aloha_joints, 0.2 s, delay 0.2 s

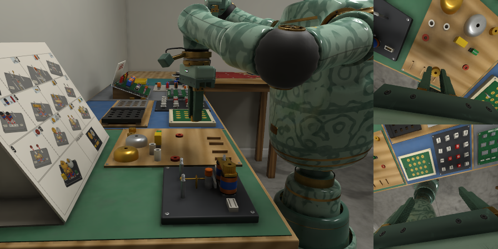R joints 131 58 -79 122 -110 144 -164, 332 -245 302, 0 0 -100, 0 -100 0, 110. L joints 87 45 -73 120 -138 127 45, 425 183 93, 1 0 -100, 30 -95 0, 21. Torso joints 294. Base. Camera 488 893 266, -6 -96 -27, -100 6 1
[1.524, 0.793, -1.270, 2.091, -2.411, 2.215, 0.791, 0.19, 2.287, 1.008, -1.372, 2.138, -1.920, 2.519, -2.854, 1.00, 0.294, 0.000, 0.000, 0.000]

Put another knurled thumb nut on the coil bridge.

[1.433, 1.072, -1.161, 2.172, -2.383, 2.208, 0.847, 0.15, 2.290, 1.008, -1.373, 2.137, -1.921, 2.521, -2.856, 1.00, 0.293, 0.000, 0.000, 0.000]
